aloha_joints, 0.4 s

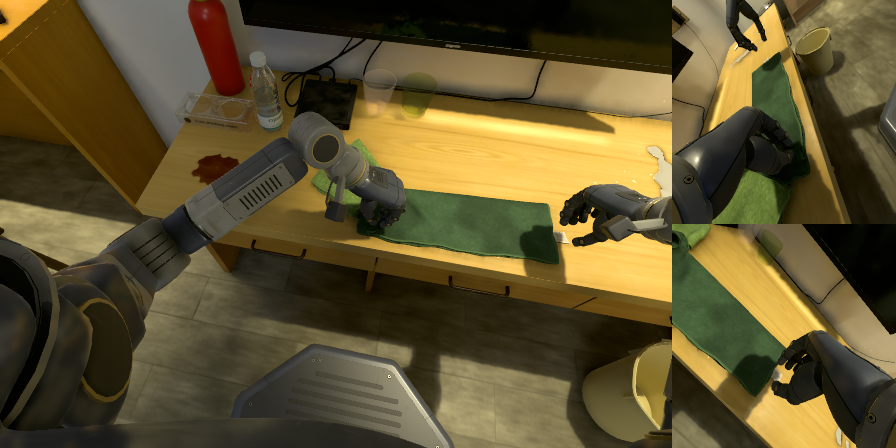R joints 77 37 -61 102 47 -81 -17, 470 -345 576, 0 0 -100, 97 26 0, 26, tips 15 26 125, 21 67 126, 4 67 125, -12 68 122, -27 70 110. L joints 30 42 -69 90 61 -72 -34, 448 -3 531, 0 0 -100, -21 98 0, 3, tips 15 -38 124, 21 -55 125, 4 -58 125, -12 -56 122, -28 -60 110. Torso joints 260. Camera 98 12 1104, 49 10 -87, 20 -98 0
[0.518, 0.740, -1.211, 1.569, 1.059, -1.265, -0.589, 0.03, 0.015, -0.038, 0.124, 0.021, -0.055, 0.125, 0.004, -0.058, 0.125, -0.012, -0.056, 0.122, -0.028, -0.060, 0.110, 1.345, 0.642, -1.059, 1.779, 0.822, -1.419, -0.303, 0.27, 0.015, 0.026, 0.125, 0.021, 0.067, 0.126, 0.004, 0.067, 0.125, -0.012, 0.068, 0.122, -0.027, 0.070, 0.110, 0.260]

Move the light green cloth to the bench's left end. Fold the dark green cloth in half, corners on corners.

[0.518, 0.740, -1.211, 1.569, 1.058, -1.264, -0.588, 0.14, 0.015, -0.033, 0.125, 0.021, -0.061, 0.125, 0.004, -0.060, 0.125, -0.012, -0.061, 0.122, -0.028, -0.063, 0.110, 1.345, 0.642, -1.059, 1.779, 0.822, -1.419, -0.303, 0.27, 0.015, 0.026, 0.124, 0.021, 0.068, 0.125, 0.004, 0.067, 0.125, -0.012, 0.068, 0.122, -0.027, 0.070, 0.110, 0.260]
